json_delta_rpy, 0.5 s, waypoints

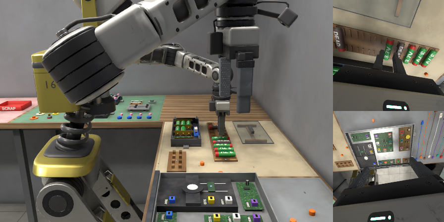R 330 -399 315, 0 0 -100, 0 -100 0, 110. L 446 158 52, 0 0 -100, -13 -99 0, 25. Base. Camera 177 -937 449, 6 96 -27, 100 -7 -3

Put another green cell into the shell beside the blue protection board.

{"right": {"position": {"x": -0.1, "y": 0.0, "z": 0.0}}, "left": {"position": {"x": -0.3, "y": 1.4, "z": -27.1}, "rotation": {"roll": 0.0, "pitch": 0.0, "yaw": -0.5}}, "base": {"forward": 0.1, "left": 0.0, "turn_left": 0.0}}
